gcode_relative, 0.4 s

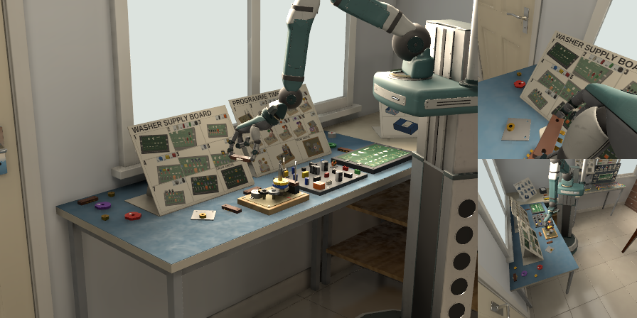R 568 -98 962, 31 31 -90, 71 -70 1, 43, tips 15 8 125, 15 86 126, 7 45 63. Base. Camera 1108 1939 1625, -24 -92 -31, -97 25 -1

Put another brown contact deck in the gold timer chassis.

G91 G1 X-103.6 Y-39.2 Z-1.4 A0.0 B0.1 C-8.9 S27.7
